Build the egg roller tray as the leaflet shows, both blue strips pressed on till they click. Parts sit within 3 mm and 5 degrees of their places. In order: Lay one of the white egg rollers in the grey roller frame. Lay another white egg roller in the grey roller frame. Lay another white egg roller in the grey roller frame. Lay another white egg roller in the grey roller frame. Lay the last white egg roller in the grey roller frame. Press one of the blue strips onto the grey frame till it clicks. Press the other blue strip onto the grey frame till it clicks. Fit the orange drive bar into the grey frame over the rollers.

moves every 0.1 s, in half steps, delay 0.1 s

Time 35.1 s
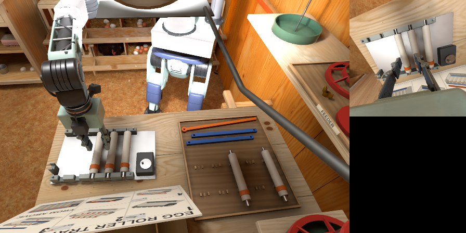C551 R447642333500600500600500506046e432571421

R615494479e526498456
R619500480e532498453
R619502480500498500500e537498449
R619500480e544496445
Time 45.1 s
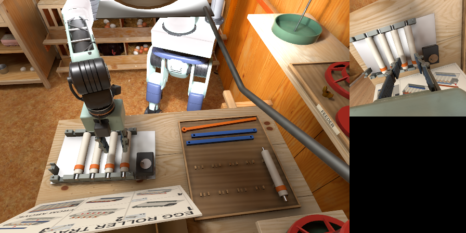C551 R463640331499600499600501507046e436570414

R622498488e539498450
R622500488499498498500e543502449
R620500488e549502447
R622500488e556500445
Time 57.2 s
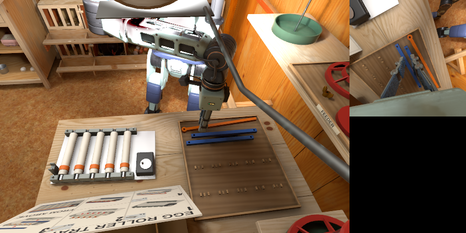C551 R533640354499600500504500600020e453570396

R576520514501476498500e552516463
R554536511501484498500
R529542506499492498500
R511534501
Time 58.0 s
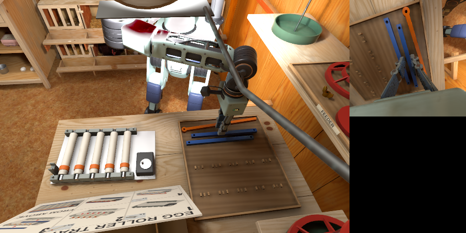C551 R548649357500600500488500599020e465574387

R499500498
hold
hold
hold
R499510502
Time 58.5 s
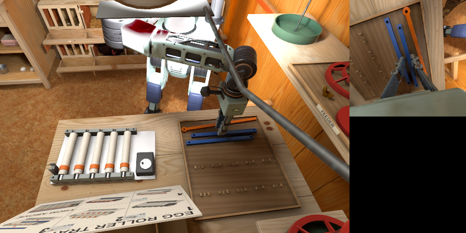C551 R548649357500600500488500599020e465574387

R499518504e498516501
R499520502
R500518500
R500516500
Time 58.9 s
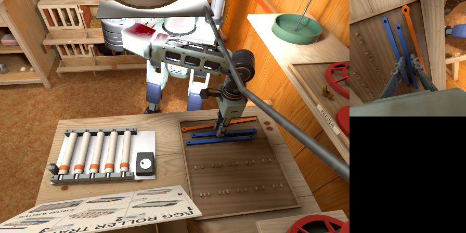C551 R548653357500600500488500599020e465576387

R501514502
R500508500
hold
R500500500
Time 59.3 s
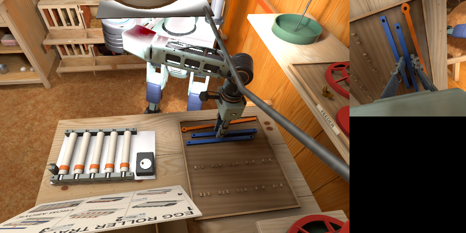C551 R548655357500600500488500599020e465577387

hold
hold
hold
R500500500500500500480
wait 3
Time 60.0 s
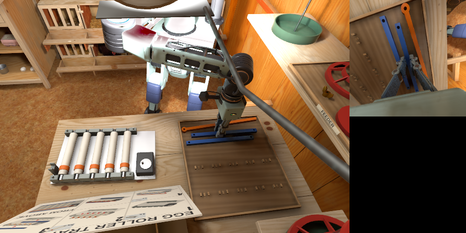C551 R548655358500600500488500599014e465577387

hold
hold
hold
hold
R500486500
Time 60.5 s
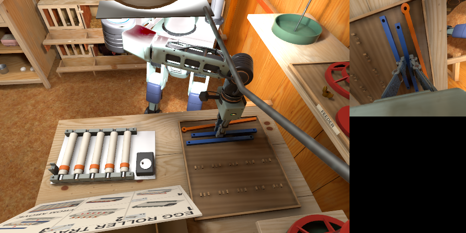C551 R548655358500600500488500599013e465577387

R498468501
R492446500e490476507
R479434498e485474511
R451444498e462474526
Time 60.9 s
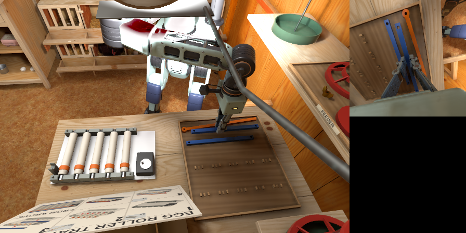C551 R547647358500600499488501599013e464574388

R426462498e443480540
R399484499e431494555
R382496498501502502500e421500568
R374502499e421506577
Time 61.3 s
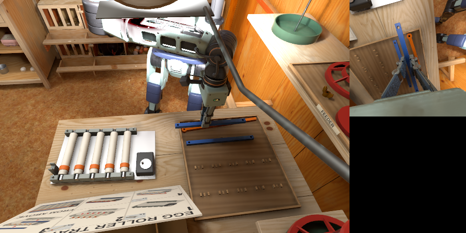C551 R529639357500600499488501599013e452570396

R374500499501502502500e430504578
R374500497501502502500e437502580
R372500497501502502500e445502580
R372500497501502502500e453502577
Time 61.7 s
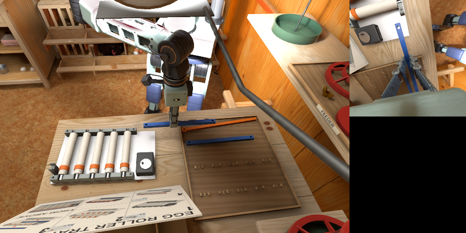C551 R501640357500600500490500599013e437571413

R374500499501502502500e463500570
R374500499e467502569
R378500498500502500500e474502560
R374500497e479502555
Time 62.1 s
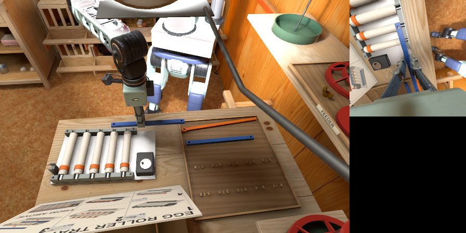C551 R474639356500600500491500600013e427572429

R374502499499502502500e484500549
R378500498499504502500e488498541
R384502498e491504532
R406510500e494506521
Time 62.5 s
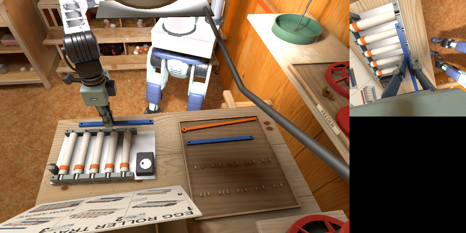C551 R447640356501600500493500600013e424573440

R431518500e497510509
R462524499
R487524500
R499514498
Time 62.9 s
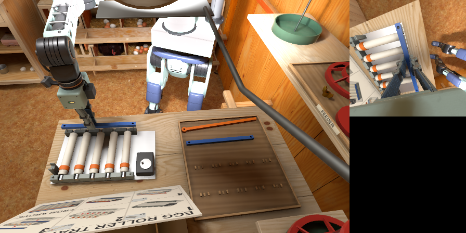C551 R434644356501600500493500600013e423575443

hold
hold
R501500502
hold
R500500500
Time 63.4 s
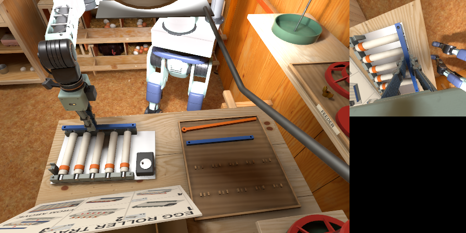C551 R434645355500600500493500600013e423575443

hold
hold
hold
R500504500500502500500
R499508498
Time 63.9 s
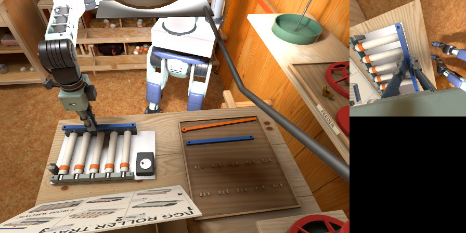C551 R434645355500600500493500600013e423575443

R499512498
R500514500
hold
R500506500
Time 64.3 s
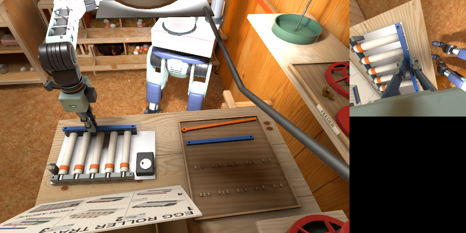C551 R434647355501600500494500600013e423576443

hold
hold
R500500500
R501498502
R501498502501498502500
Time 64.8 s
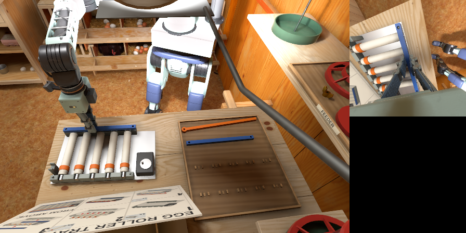C551 R434647355501600500494500600013e423577443

R500498500501498502500
R499502498
hold
R500502500
